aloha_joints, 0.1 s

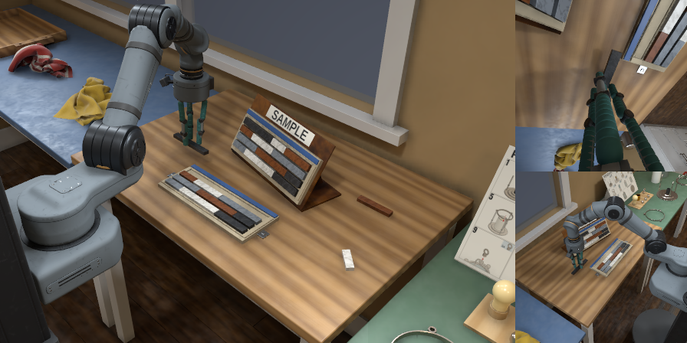R joints -8 -20 43 83 -15 66 38, 578 227 60, -6 1 -100, -49 -87 2, 29. Torso joints 740. Base. Camera -255 -853 875, 59 57 -57, 70 -71 1
[-0.134, -0.355, 0.749, 1.452, -0.268, 1.157, 0.664, 0.23, 0.740, 0.000, 0.000, 0.000]

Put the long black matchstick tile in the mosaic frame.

[-0.058, -0.367, 0.676, 1.607, -0.246, 1.116, 0.605, 0.15, 0.740, 0.000, 0.000, 0.000]
